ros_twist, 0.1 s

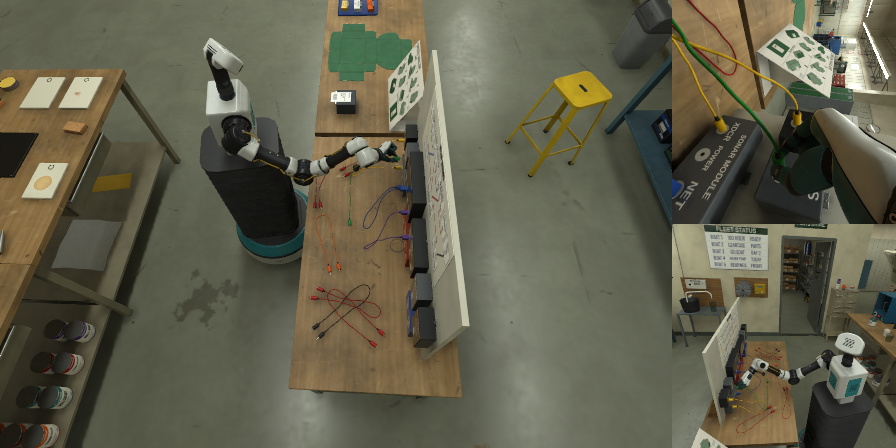R 713 -225 204, 77 -12 -63, 15 99 0, 2, tips 16 35 124, 16 60 125, 7 45 62, -10 43 56, -22 42 51. Base. Camera 372 -1251 1562, 1 47 -88, 99 -12 -5

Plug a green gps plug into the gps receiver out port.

twist: {linear: {x: 0.024, y: -0.004, z: -0.004}, angular: {x: 0.02, y: 0.05, z: 0.11}}
gripper: {position: 0.000}
thumb: {thumb_x: -0.012, thumb_y: -0.001, thumb_z: 0.001}
index: {index_x: 0.001, index_y: -0.002, index_z: -0.010}
middle: {middle_x: 0.000, middle_y: 0.000, middle_z: 0.000}
ring: {ring_x: 0.000, ring_y: 0.000, ring_z: 0.000}
little: {little_x: 0.000, little_y: 0.000, little_z: 0.000}
cmd_vel: {linear: {x: 0.000, y: 0.000}, angular: {z: 0.00}}
